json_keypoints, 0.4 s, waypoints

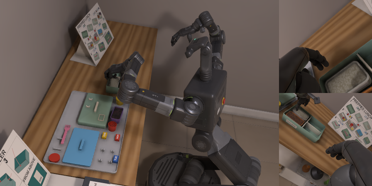R 311 -274 282, 0 0 -100, 94 34 0, 96, tips 15 -12 123, 21 106 124, 4 106 125, -13 107 122, -28 104 102. L 602 43 88, 10 2 -99, -96 -27 -10, 62, tips 15 -8 124, 24 -85 125, 7 -85 125, -10 -41 65, -22 -39 58. Base. Camera -129 1528 1321, 27 -73 -62, -89 -44 12
{"right": {"points": [310.9, -273.9, 402.2, 256.2, -294.1, 282.3, 365.4, -254.9, 282.1], "thumb": [15.0, -12.1, 123.1], "index": [21.1, 105.7, 124.2], "middle": [4.0, 106.3, 125.3], "ring": [-12.5, 106.7, 121.6], "little": [-28.1, 104.4, 102.2]}, "left": {"points": [590.2, 40.9, 207.4, 562.8, 32.1, 83.8, 641.6, 54.5, 92.2], "thumb": [15.3, -7.9, 124.3], "index": [23.7, -85.2, 125.3], "middle": [6.7, -85.4, 125.1], "ring": [-10.3, -40.9, 64.8], "little": [-21.9, -39.4, 58.3]}, "base": [0.0, 0.0, 0.000]}

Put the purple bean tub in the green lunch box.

{"right": {"points": [311.0, -273.6, 402.0, 256.5, -294.1, 282.2, 365.6, -254.8, 281.9], "thumb": [14.9, -12.0, 123.1]}, "left": {"points": [589.2, 42.3, 210.6, 561.3, 33.4, 87.0, 640.9, 56.0, 95.4], "thumb": [15.3, -7.0, 124.3], "index": [23.7, -86.2, 125.3], "middle": [6.8, -86.5, 125.1], "ring": [-10.4, -39.9, 65.8], "little": [-20.9, -39.5, 59.2]}, "base": [0.0, -0.2, 0.000]}
